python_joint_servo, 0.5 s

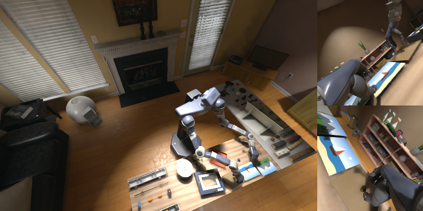R joints -1 63 -48 42 32 -58 16, 702 -13 80, 0 0 -100, 96 29 0, 34, tips 15 22 124, 21 71 125, 4 71 125, -13 72 122, -28 74 109. L joints 35 36 -19 60 78 -57 -73, 660 259 88, 48 -34 -81, -65 48 -59, 13, tips 15 -27 124, 16 -67 125, 6 -44 75, -10 -40 66, -21 -39 60. Torso joints 560. Base. Camera 518 -757 1587, -54 28 -79, 50 86 -3
right.servo_j([-0.010, 1.105, -0.833, 0.728, 0.556, -1.004, 0.279])
right.gripper.move(0.034)
right.move_thumb(0.015, 0.022, 0.124)
right.move_index(0.021, 0.071, 0.125)
right.move_middle(0.004, 0.071, 0.125)
right.move_ring(-0.013, 0.072, 0.122)
right.move_little(-0.028, 0.074, 0.109)
left.servo_j([0.603, 0.627, -0.332, 1.052, 1.357, -1.001, -1.280])
left.gripper.move(0.013)
left.move_thumb(0.015, -0.027, 0.124)
left.move_index(0.016, -0.067, 0.125)
left.move_middle(0.006, -0.044, 0.075)
left.move_ring(-0.010, -0.040, 0.066)
left.move_little(-0.021, -0.039, 0.060)
torso.move(0.560)
base.move(0.000, 0.000, 0.000)

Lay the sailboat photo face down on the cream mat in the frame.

right.servo_j([-0.012, 1.098, -0.868, 0.687, 0.586, -0.958, 0.266])
right.move_thumb(0.015, 0.023, 0.124)
right.move_middle(0.004, 0.070, 0.124)
right.move_ring(-0.013, 0.071, 0.122)
left.servo_j([0.546, 0.596, -0.242, 0.869, 1.568, -0.977, -1.594])
left.gripper.move(0.014)
left.move_thumb(0.015, -0.026, 0.124)
left.move_ring(-0.010, -0.041, 0.066)
